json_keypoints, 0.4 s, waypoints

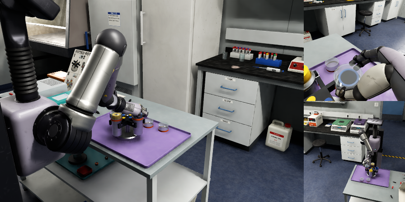R 498 -24 137, 63 34 -70, 46 -89 -2, 45, tips 13 10 105, 20 67 105, 5 67 105, -8 37 47. Base. Camera -280 -741 627, 72 59 -38, 63 -77 0
{"arm": {"points": [422.9, -64.6, 221.3, 483.5, 4.8, 137.9, 513.2, -53.0, 136.7], "thumb": [13.0, 9.7, 104.5], "index": [19.5, 67.2, 105.3], "middle": [5.3, 67.4, 105.2], "ring": [-8.2, 36.7, 46.6]}, "base": [0.0, 0.0, 0.000]}

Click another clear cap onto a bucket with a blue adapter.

{"arm": {"points": [422.4, -64.9, 214.0, 486.4, -2.0, 130.5, 509.3, -46.6, 129.6], "thumb": [13.9, 25.4, 102.5], "index": [18.9, 60.3, 104.5], "middle": [5.2, 59.4, 104.1], "ring": [-8.2, 36.8, 46.5]}, "base": [0.0, -0.1, 0.000]}
